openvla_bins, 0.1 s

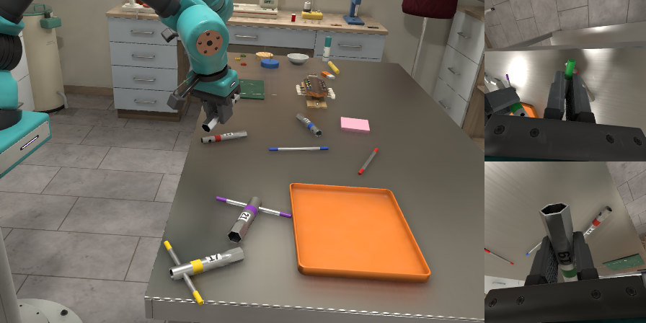R -49 -105 988, 13 71 69, -85 -28 45, 23. L -109 -197 1120, -23 97 5, 33 3 94, 7. Camera 497, 6 -88 -47

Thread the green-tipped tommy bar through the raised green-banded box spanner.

127 123 131 131 130 126 1 117 124 123 118 133 135 0
